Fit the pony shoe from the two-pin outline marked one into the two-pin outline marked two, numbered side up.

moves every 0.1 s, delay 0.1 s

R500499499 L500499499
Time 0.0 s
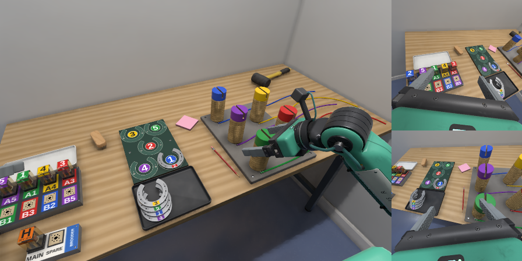C541 R541599360448564557573499568110e630618283 L387590331508559581600495494110e337572207

R493499502500501500500
R482498507499502499500
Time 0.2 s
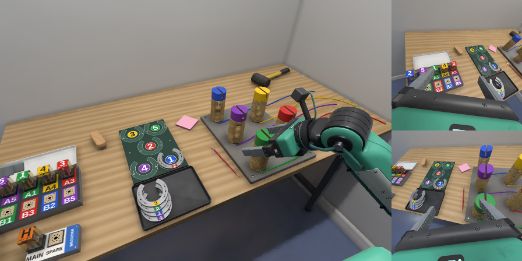C541 R539599360449564557574499568110e629617284 L387590331508559581600495494110e337572207

R469499512498504498500
R459501516497505498500
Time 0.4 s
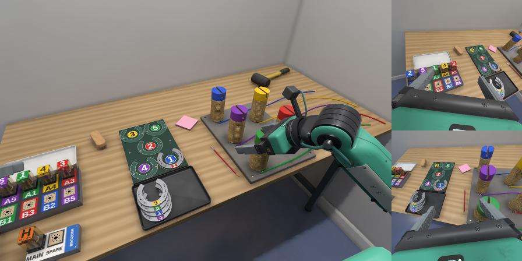C541 R533599363451566557576499566110e626616294 L386590331508559581600495494110e337572207

R453504517497506498500
R452507517497506498500 L501499499
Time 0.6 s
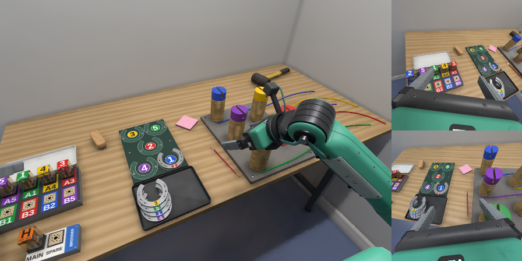C541 R523600367455568558578500562110e618617305 L387590331508559581600495494110e337572207

R452510516497505498500
R453513515497505498500
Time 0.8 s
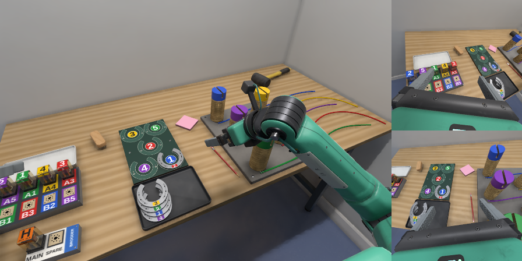C541 R513602371458570558581500559110e606620314 L387590331508559581600495494110e337572206

R455517515497506498500
R456520515497506499500 L501499499
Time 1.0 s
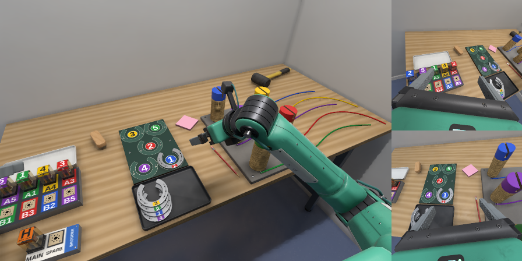C541 R503606375462572558583500555110e594623320 L387590331508559581600495494110e337572206

R458523515497505499500
R460527515497505498500e463504513
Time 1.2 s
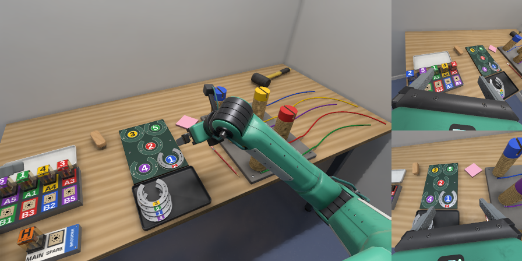C541 R494611378465574557586500552110e585625323 L387590331508559581600494494110e337572206

R464532514497506498500e470500511
R468535514497506498500e474500508
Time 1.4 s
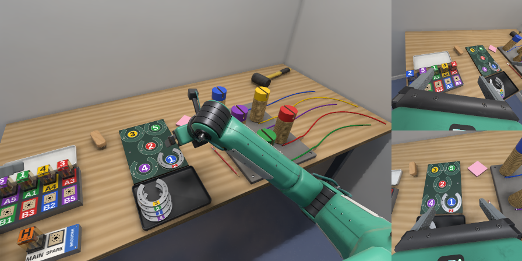C541 R485618382469576557588500548110e578624326 L387590331508559581600494494110e337572206

R474537512497505499500e482497507
R482537510497505499500e488499504
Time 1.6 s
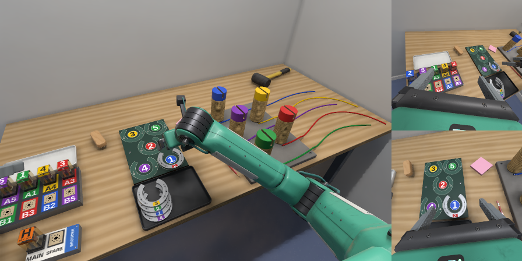C541 R479626385473578556590500544110e574624328 L387590331508559581600494494110e338572206

R490531507498504499500e492500502
R495525504498503500500e499497503
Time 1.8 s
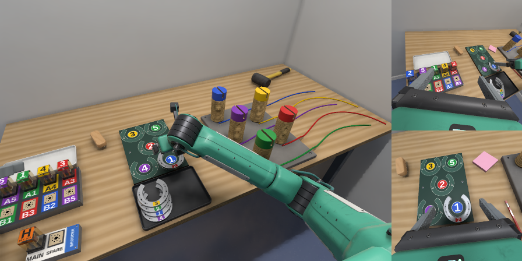C541 R476633387476580555591499541110e572624328 L387590331508559581600494494110e338572206

R499515503e503494504
R501506501
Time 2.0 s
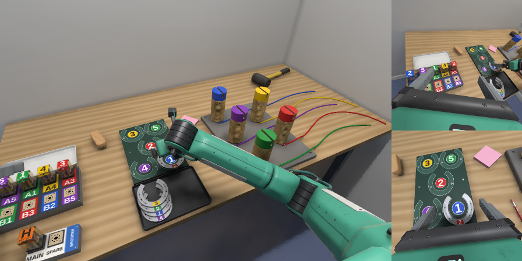C541 R475637388476580555592500540110e573623329 L387590331508559581600494494110e338572206

R501501500500500500500
R501500499
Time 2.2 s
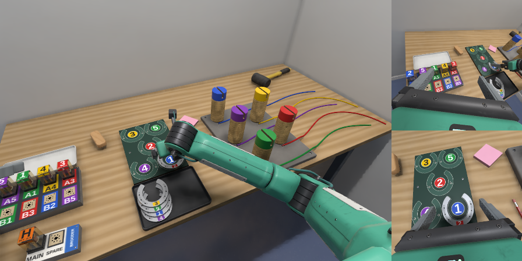C541 R475638388476580555592500540110e573623329 L387590331508559581600494494110e337572206

hold
hold
hold
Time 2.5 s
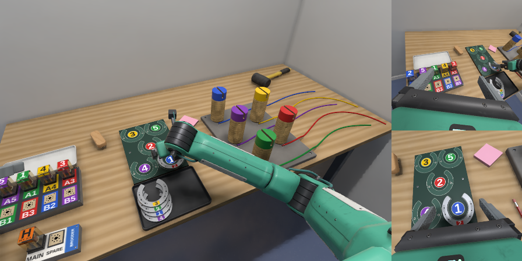C541 R475638388476580555592500540110e573623329 L387590331508559581600494494110e337572206

R502498499
hold
R502498499
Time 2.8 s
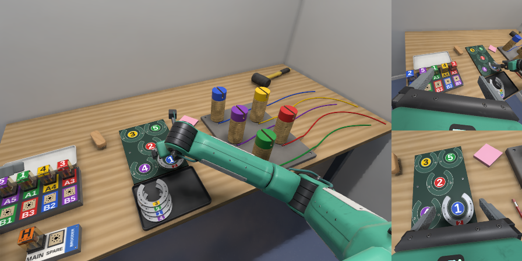C541 R476637388476580555592500540110e573623329 L387590331508559581600494494110e337572206

hold
hold
R499506502
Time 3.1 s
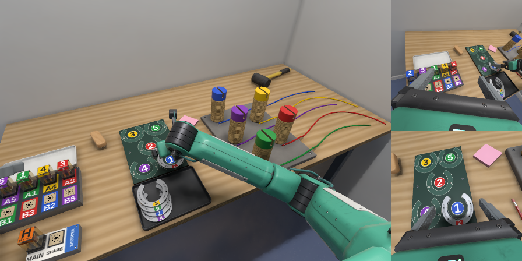C541 R476637387476580555592500540110e573623329 L387590331508559581600494494110e337572206

R497512505
R497515504499500501500
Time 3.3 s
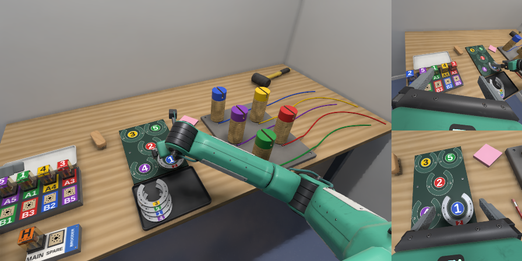C541 R475639388476580555592500540110e572623329 L387590331508559581600494494110e337572206

R499514502
R501511500
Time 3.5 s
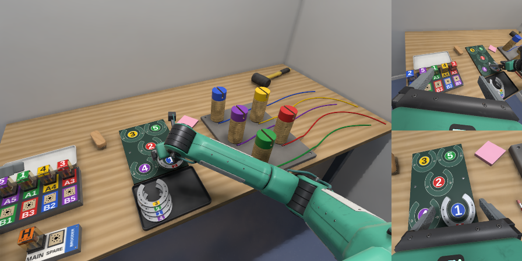C541 R474643389476580554592501540110e572624328 L387590331508559581600494494110e338572206

R502508499
hold
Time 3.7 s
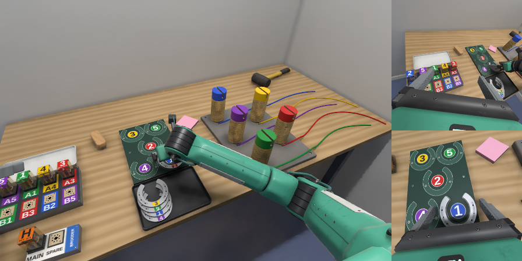C541 R474645389476580554592501540110e572625327 L387590331508559581600494494110e337572206

hold
R501499500
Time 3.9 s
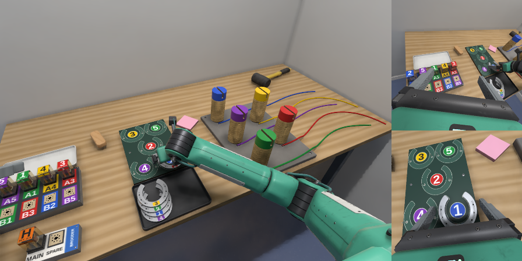C541 R474646389476580554592501540110e572625327 L387590331508559581600494494110e337572206

hold
R501499499500500500475
hold
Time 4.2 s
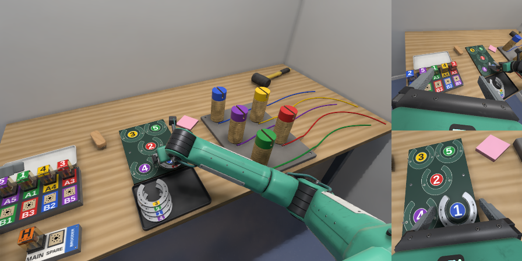C541 R475646389476580554592501540106e572625327 L387590331508559581600494494110e337572206

hold
hold
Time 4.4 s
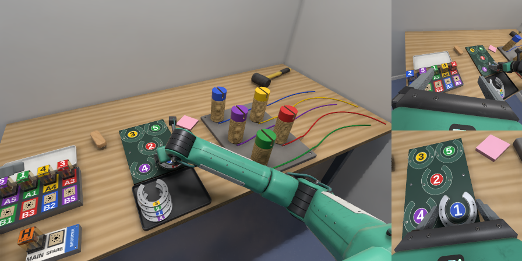C541 R474646389476580554592501540094e572625327 L387590331508559581600494494110e337572206

hold
R501496500
R501492500
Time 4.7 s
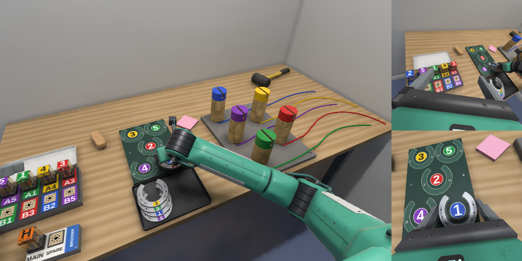C541 R474645389476580554592501540094e572625327 L387590331508559581600494494110e337572206

R501487500
R500484500
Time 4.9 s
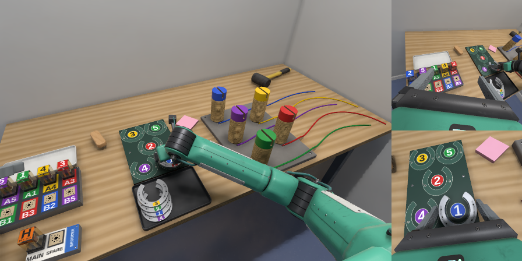C541 R474643389476580554592501540094e572624328 L387590331508559581600494494110e337572206

R497484502
R492485507
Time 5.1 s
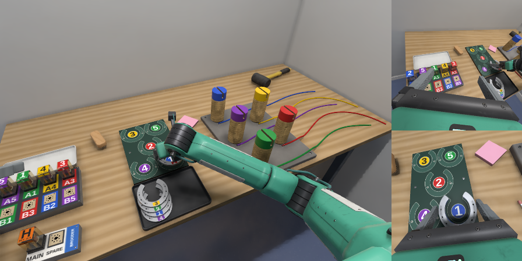C541 R474640390476580554592501540094e571623329 L387590331508559581600494494110e337572206

R482488515e480488514
R473491522e474480520
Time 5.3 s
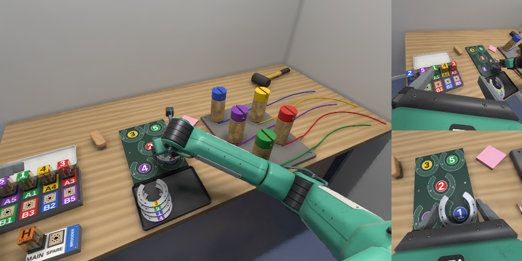C541 R470637393476581554592501540094e567620332 L387590331508559581600494494110e337572206

R468496527e469478519
R467501528e468476518
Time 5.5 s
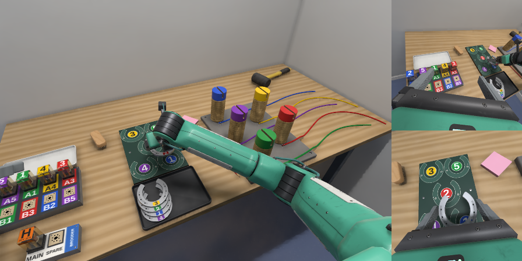C541 R463636399476581554592501540094e561616337 L387590331508559581600494494110e338572206

R472506523e473482513
R481507517
